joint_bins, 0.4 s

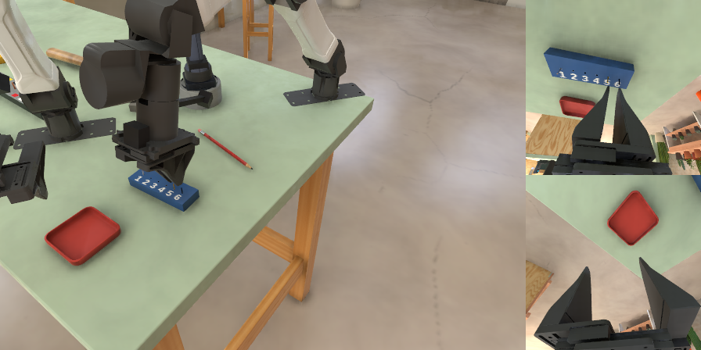R joints 0 21 78 78 89 -2, 397 -297 128, 7 2 -100, -4 100 1, 75. L joints 56 43 62 60 92 8, 328 -94 51, 19 -21 -96, 74 67 0, 13. Camera 792 -89 451, -71 22 -67, 29 96 1

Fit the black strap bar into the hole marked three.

128 128 128 128 128 128 255 125 125 136 122 127 125 44
